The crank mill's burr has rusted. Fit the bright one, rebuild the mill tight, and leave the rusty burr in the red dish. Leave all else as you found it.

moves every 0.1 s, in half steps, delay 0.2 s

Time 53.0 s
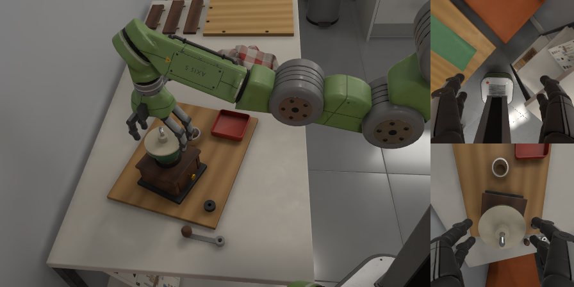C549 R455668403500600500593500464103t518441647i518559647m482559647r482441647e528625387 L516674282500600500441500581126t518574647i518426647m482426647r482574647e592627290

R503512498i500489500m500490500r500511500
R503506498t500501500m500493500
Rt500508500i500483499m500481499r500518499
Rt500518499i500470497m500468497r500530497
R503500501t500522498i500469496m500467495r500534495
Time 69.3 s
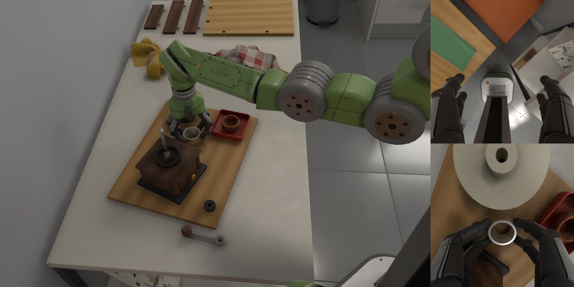C549 R467701435500600500597500525038t518473646i518527647m482527647r482473647e536635399 L516674282500600500441500580126t518574647i518426647m482426647r482574647e592627290

Ri500479492m500478492
Ri500478492
Rm500478492r500523492
Rt500516495i500477492m500477492r500524492
Rr500524491
Ri500476491m500476491r500525491
Rt499517494i500475490m500475490r500525490
Rr500526490
R503494498
Ri500474490m500474490
Rt500518494i500473490m500473490r500527490
Rt500518493i500473489r500528489
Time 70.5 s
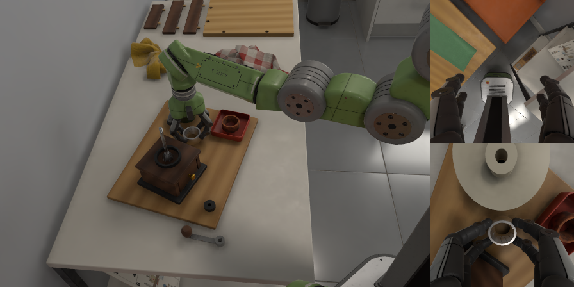C549 R467701436500600500597500525032t519476646i518524646m482525645r482475646e536635399 L516674282500600500441500580126t518574647i518426647m482426647r482574647e592627290

Rt500519493i500472489m500472489
R502484499
R502462499i500472488r500529488
R501436493500506500500t499519493
R497416483500516500500
R492402470500526500500
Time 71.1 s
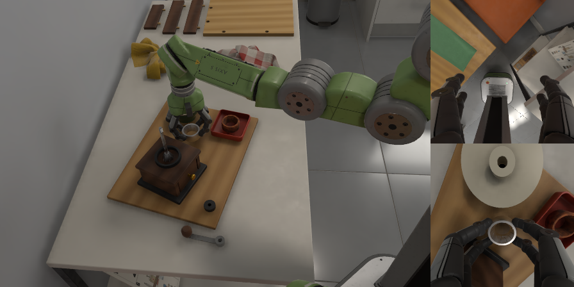C549 R467697435500600500597500525032t519476646i518524646m482524645r482476646e536634399 L516674282500600500441500580126t518574647i518426647m482426647r482574647e592627290

R488394459500534500500
R484390452500540500500
R483390450500544500500
R484392447500544500500
R483392445500544500500
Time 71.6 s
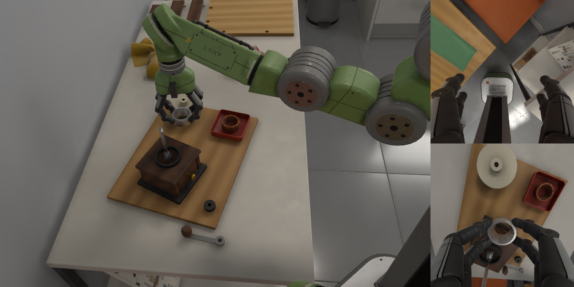C549 R464671426499600501600501497032t519476646i518524646m482524645r482476646e534625396 L516674282500600500441500580126t518574647i518426647m482426647r482574647e592627290

R482404439498544501500
R478422432498542501500
R478452432499536498500
R482482439499528498500
R489506456500518500500
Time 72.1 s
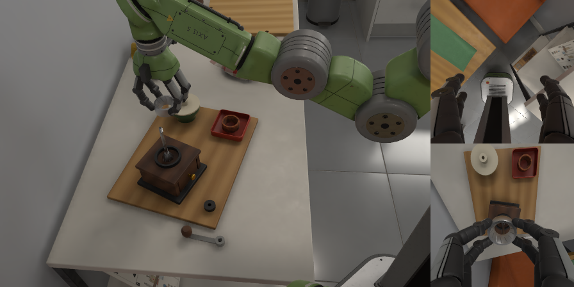C549 R458649411499600501592501460032t519476646i518524646m482524645r482476646e530612391 L516674282500600500441500581126t518574647i518426647m482426647r482574647e592627290

R496516477
R501514493498504501500
hold
R504498500
hold
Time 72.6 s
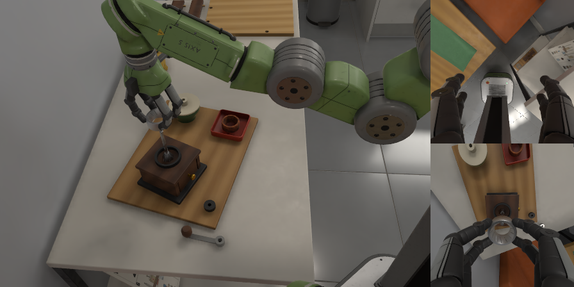C549 R455651403500600500586500449032t519476646i518524646m482524645r482476646e527613387 L516674282500600500441500580126t518574647i518426647m482426647r482574647e592627290

hold
Ri501472489m501472489r501528488
hold
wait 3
R504498500i501472489m501473489r501528489
Ri501472489m501473489r501528489
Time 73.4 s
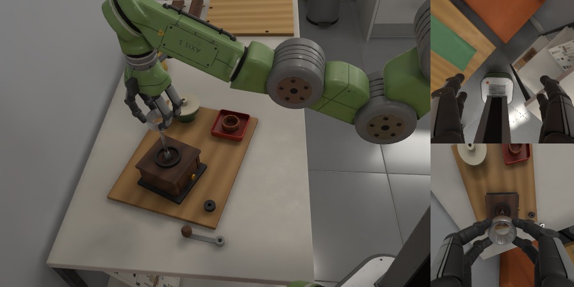C549 R455651403500600500586500449032t519476646i518524646m482524645r482476646e527613387 L516674282500600500441500580126t518574647i518426647m482426647r482574647e592627290

Ri501472489m501473489r501528488
Ri501472489m501473489r501528488
Ri501472489m501472489r501528488
R504498500i501472489m501472489r501528488
R504518500i501472489m501472489r501528488
R503542501i501472489m501473489r501528488e502530499
R503566501i501472489m501473490r501528489e507536496
R502580499i501472489m501473490r501528489
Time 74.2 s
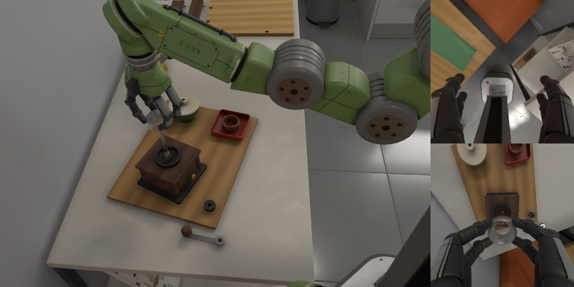C549 R455653403500600500586500449032t519476646i518524646m482524645r482476646e527615387 L516674282500600500441500580126t518574647i518426647m482426647r482574647e592627290

R503584498i501472489m501473489r501528488
R504578500i501472489m501472489r501528488
R504560500i502472489m502473489r502528488
R504540500i502472489m502473489r502528488
R503526498i502472489m502473490r502528489
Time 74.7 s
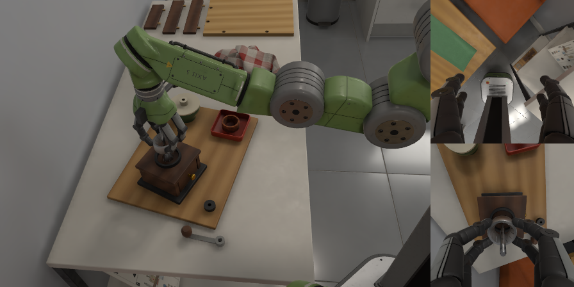C549 R455673403500600500586500449032t519476646i518524646m482524645r482476646e529627387 L516674282500600500441500581126t518574647i518426647m482426647r482574647e592627290

R504518500i502472489m502473490r502528489
R504512500i502472489m502472489r502528488
R503506501i502472489m502472489r502528488
Ri502472489m502473489r502528488
Ri502472489m502473489r502528488
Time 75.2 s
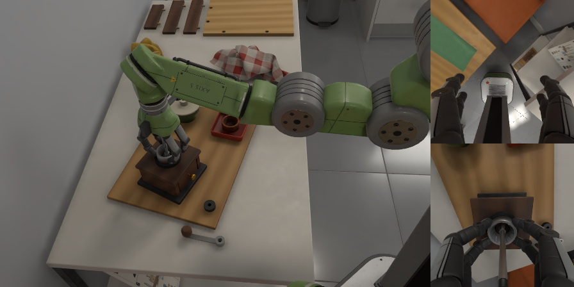C549 R455682403500600500586500449032t519476646i518524646m482524646r482476646e530632386 L516674282500600500441500580126t518574647i518426647m482426647r482574647e592627290

Ri502472489m502473490r502528489
Ri502472489m502472489r502528489
R504498500t499515495i501479493m501479493r501522493
Rt500505498i501492498m501492498r501508498
Rt500499500i500501500m500501500r500499500
Rt500499500i500501500m500501500r500499500
Rt500498500i500501500m500501500r500499500
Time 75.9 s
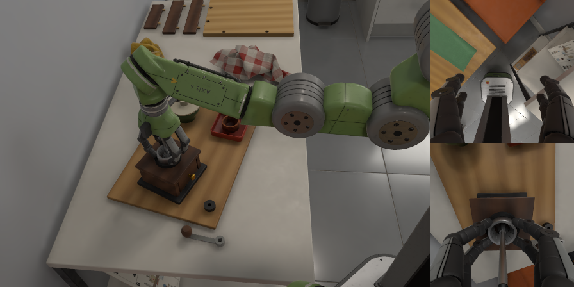C549 R455682403500600500586500449034t519475646i518525646m482526646r482474646e530633386 L516674282500600500441500580126t518574647i518426647m482426647r482574647e592627290

R502498499t500498500i500502500m500502500r500498500
hold
hold
R504494500
R504474500
R504450500t500499500i500501500
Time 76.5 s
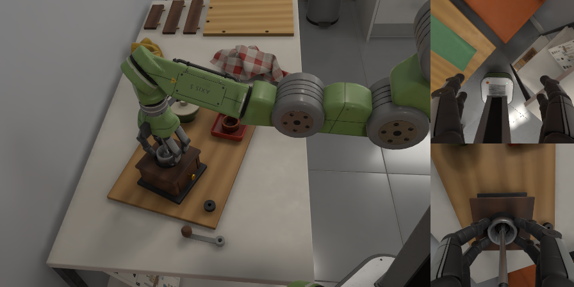C549 R455682403500600500586500449040t519472646i518528646m482528646r482472646e530633386 L516674282500600500441500581126t518574647i518426647m482426647r482574647e592627290

R502426499m500501500r500499500
R503414498t500498500
R504408500i500501500
R505414504t499496501i500504501m500504501r500496501
R506440527502498499500t499491501i500509501m500509501r500491501
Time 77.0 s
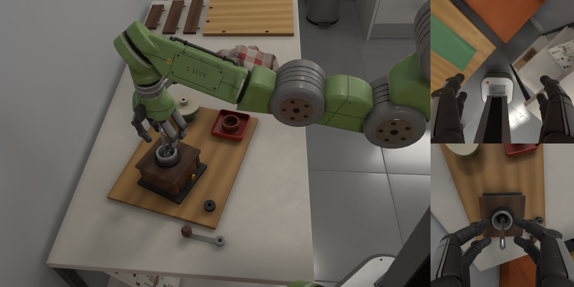C549 R455666403499600500586501449042t519471646i518529646m482529646r482471646e529625387 L516674282500600500441500581126t518574647i518426647m482426647r482574647e592627290

R510470550500496500500t500486500i500514500m500514500r500486500
R514500577500494500500t500483500i500517500m500517500r500483500
R515522595500492500500t500482500i500519500m500519500r500481500
R517542599500490500500t500483500i500518500m500518500r500482500
R517552599500490500500t500489500
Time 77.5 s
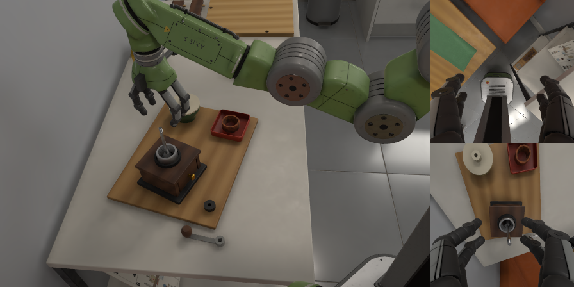C549 R457657415500600500588500452074t518454647i518544647m482544647r482456647e528616391 L516674282500600500441500580126t518574647i518426647m482426647r482574647e592627290

R517558596500492500500
R516558594501492502500
R516558592501492502500
R515556591503492501500
R512548578503494501500e493502541
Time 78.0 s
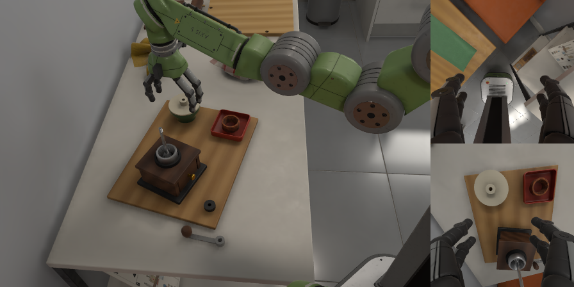C549 R460672441500600499591499459102t518441647i518559647m482559647r482441647e527621404 L516674282500600500441500580126t518574647i518426647m482426647r482574647e592627290

R511538560501494502500
R508526542502496503500
R507516528
R505506513
hold
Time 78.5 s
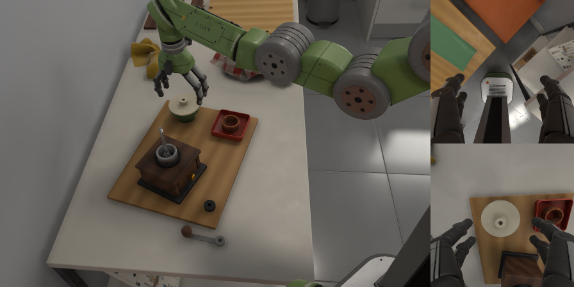C549 R462683458500600500593500464103t518441647i518559647m482559647r482441647e526622413 L516674282500600500441500581126t518574647i518426647m482426647r482574647e592627289

R503498498500498500500
hold
R502498499500500500500
hold
hold
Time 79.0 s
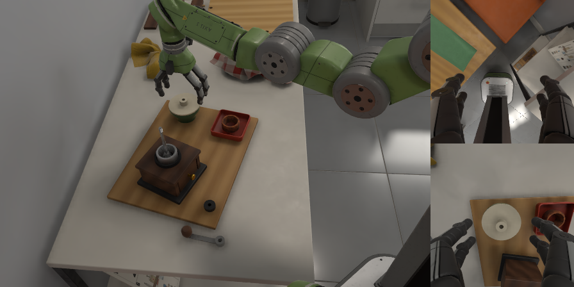C549 R462683459500600500593500464103t518441647i518559647m482559647r482441647e526622414 L516674282500600500441500580126t518574647i518426647m482426647r482574647e592627290

hold
R502516499
R500536500
R502546499
R502542499t500504500i500498500m500498500r500502500
R503532498t500510500i500492500m500492500r500508500
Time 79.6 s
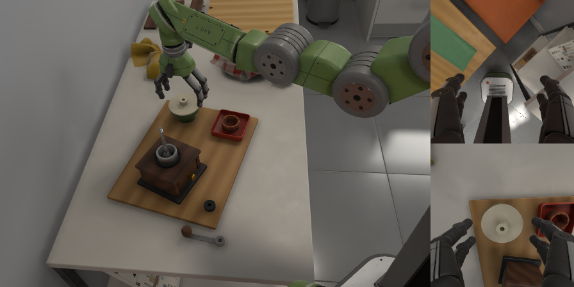C549 R462688459500600500593500464103t518441647i518559647m482559647r482441647e525624415 L516674282500600500441500580126t518574647i518426647m482426647r482574647e592627290

R504522500t500513500i500489500m500488500r500511500
R504512500i500489500m500489500r500511500
R503508501t500502500
Rt500509500i500482500m500482500r500518500
Rt500518499i500470497m500468497r500530497
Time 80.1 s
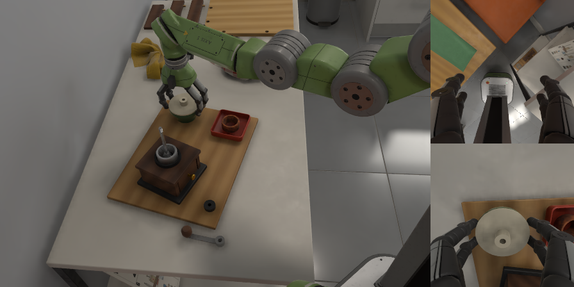C549 R462695459500600500593500464082t518452647i518549647m482549647r482450647e525627415 L516674282500600500441500581126t518574647i518426647m482426647r482574647e592627289

R503500498t500521498i500468496m500466496r500532496
hold
Rt500517498i500474496m500473496r500529496
Rt500514499i500479498m500477498r500525498
Rt500510500i500484499m500482499r500520499
Rt499508500i500487499m500486499r500516499
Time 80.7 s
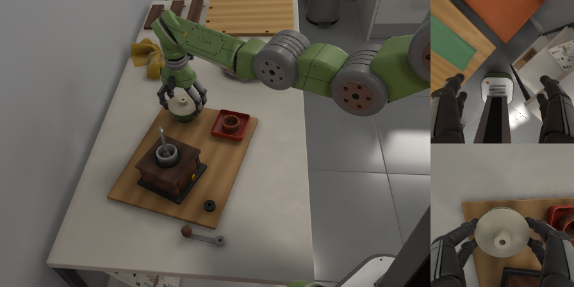C549 R462696459500600500593500464076t519453647i518546647m482546647r482452647e525627415 L516674282500600500441500581126t518574647i518426647m482426647r482574647e592627290

R504496500t499506500i500490500m500489500r500513500
R503478498i500491500
R502452492i500490500m500488500
R500424472t500508500i500486499m500485499r500516499
R498408453t500510500i500484499m500483499r500518499
R499402441m500482499r500519499
